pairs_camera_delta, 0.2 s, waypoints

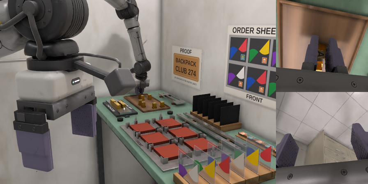R -103 68 367, 2 97 25, -35 24 -91, 94. L 6 1 1599, -11 83 54, 93 -11 36, 16. Base. Camera 1326, -2 -97 -25

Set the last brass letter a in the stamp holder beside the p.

L: position x=-1 y=-17 z=-5 rotation rx=+0.1 ry=+0.0 rz=+0.0 grip=-16 | base forward=+0 left=+0 turn_left=+0.0
